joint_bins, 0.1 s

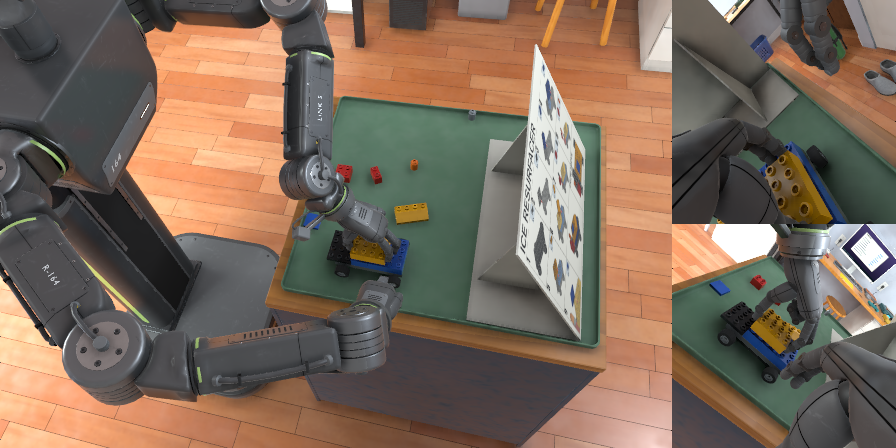R joints 85 41 -94 66 125 -67 -73, 587 -194 121, 0 1 -100, 3 100 1, 76, tips 12 -5 104, 20 84 105, 5 83 105, -9 34 55, -18 32 50. L joints 96 6 -117 89 56 -62 97, 550 -54 79, -1 0 -100, -100 4 1, 59, tips 13 -5 105, 20 -76 105, 6 -76 105, -9 -36 47, -18 -35 43. Torso joints 684. Base. Camera 691 -512 958, -21 48 -85, 97 24 -10

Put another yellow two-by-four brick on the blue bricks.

128 128 128 128 128 128 128 239 128 128 128 128 128 128 128 128 128 128 128 128 128 128 128 128 128 128 128 128 128 128 139 128 128 128 128 128 128 128 128 128 128 128 128 128 128 128 128 128 128 128
